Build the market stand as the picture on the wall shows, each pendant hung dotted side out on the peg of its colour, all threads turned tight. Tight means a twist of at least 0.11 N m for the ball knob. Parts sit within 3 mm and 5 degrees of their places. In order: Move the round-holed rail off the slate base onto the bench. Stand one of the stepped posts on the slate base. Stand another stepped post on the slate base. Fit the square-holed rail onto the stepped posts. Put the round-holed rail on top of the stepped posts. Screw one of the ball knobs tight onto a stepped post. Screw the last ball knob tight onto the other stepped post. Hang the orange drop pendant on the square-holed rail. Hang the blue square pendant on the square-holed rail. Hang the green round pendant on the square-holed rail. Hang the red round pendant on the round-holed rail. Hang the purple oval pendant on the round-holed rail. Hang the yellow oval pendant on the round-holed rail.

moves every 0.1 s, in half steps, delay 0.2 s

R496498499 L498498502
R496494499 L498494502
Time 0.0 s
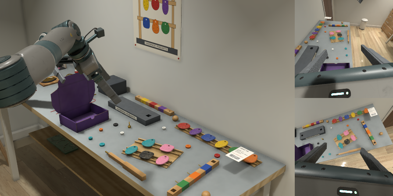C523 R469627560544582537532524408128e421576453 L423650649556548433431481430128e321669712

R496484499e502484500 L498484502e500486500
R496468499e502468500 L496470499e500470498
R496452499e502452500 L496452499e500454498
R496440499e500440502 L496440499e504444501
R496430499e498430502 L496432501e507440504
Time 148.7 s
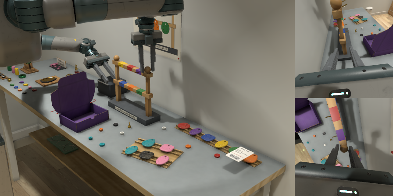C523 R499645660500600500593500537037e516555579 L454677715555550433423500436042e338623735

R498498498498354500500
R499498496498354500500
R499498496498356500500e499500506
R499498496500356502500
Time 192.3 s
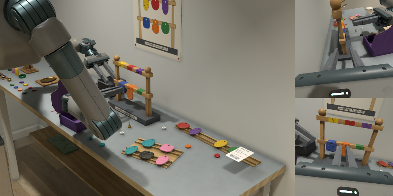C523 R469672671574507567567499426014e460656556 L454677715555550433423500436042e337625736

R616510384480502524509e585424382
R620510385480502524500e583414385
R621512387480500524508e578404388
R621512389480500524500e571396393
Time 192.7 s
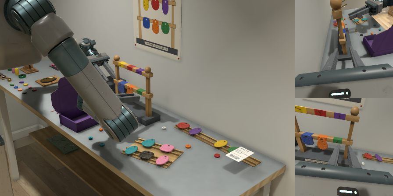C523 R489674652572526564567500426027e475645535 L454677715555550433423500436042e337625736

R621512389478500524509e563388399
R623510390478502524500e555384408
R623512390478502524509e548382414
R623512390480502524500e540384423
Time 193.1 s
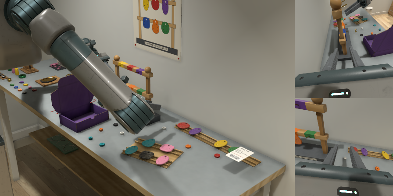C523 R510677633567543560567500426044e488628516 L454676715555550433423500436042e337625736

R620512391480502524507
R622512392480502524500
R622512392478502524500
R622514392478500524500
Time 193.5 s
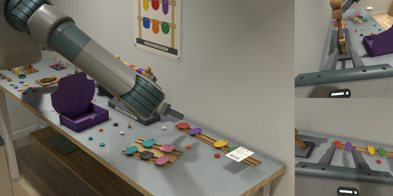C523 R531679615560559553566500425060e495609502 L454677715555550433423500436042e337625736

R622516394478500524500
R622520394480502524500
R621522398480502524500
R618530409481502522500
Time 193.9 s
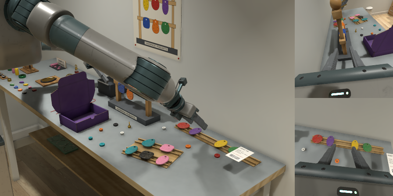C523 R552682597551573545566500425060e498593495 L454676715555550433423500436042e337625736

R611536422483502521500
R594542445486502515500
R575542467489502512500
R550540486
